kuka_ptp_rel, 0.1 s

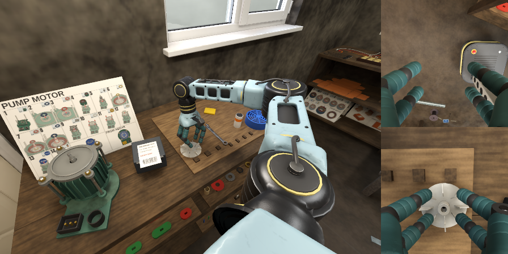R joints 89 83 -98 93 97 -94 -60, 382 -462 82, -23 9 -97, 35 94 0, 30, tips 19 -23 131, 19 23 131, -19 23 131, -19 -23 131. L joints 129 102 -101 128 -79 115 -60, 303 400 241, 0 0 -100, 0 -100 0, 56, tips 19 36 131, 19 -36 131, -19 -37 131, -19 36 131. Torso joints 619. Base. Head -53 41. Camera 102 -68 569, 45 -61 -65, -80 -60 0

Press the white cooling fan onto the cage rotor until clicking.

R: PTP_REL {A1 -1.15, A2 -0.04, A3 -0.43, A4 -0.02, A5 -0.35, A6 2.07, A7 -0.16}
R: GRIP(29.1)
L: GRIP(56.2)
